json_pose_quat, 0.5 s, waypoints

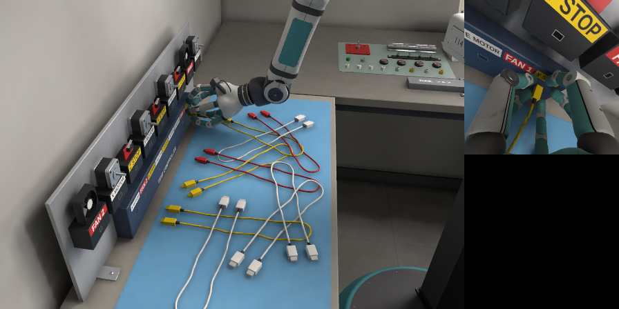R 687 -382 60, 87 -33 -37, -45 -83 -31, 36, tips 0 -26 147, 22 -7 145, 15 20 146, -17 22 147, -24 -9 146. Camera 723 708 688, -10 -80 -59, -99 14 -1
{"arm": {"position": [0.687, -0.382, 0.060], "rotation": [0.005, 0.777, -0.287, 0.560], "gripper": 0.036, "thumb": [0.000, -0.026, 0.147], "index": [0.022, -0.007, 0.145], "middle": [0.015, 0.020, 0.146], "ring": [-0.017, 0.022, 0.147], "little": [-0.024, -0.009, 0.146]}}

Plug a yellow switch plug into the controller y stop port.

{"arm": {"position": [0.671, -0.378, 0.051], "rotation": [0.003, 0.753, -0.258, 0.605], "gripper": 0.031, "thumb": [0.000, -0.023, 0.147], "index": [0.023, -0.007, 0.147], "middle": [0.014, 0.020, 0.146], "ring": [-0.013, 0.019, 0.147], "little": [-0.022, -0.007, 0.147]}}
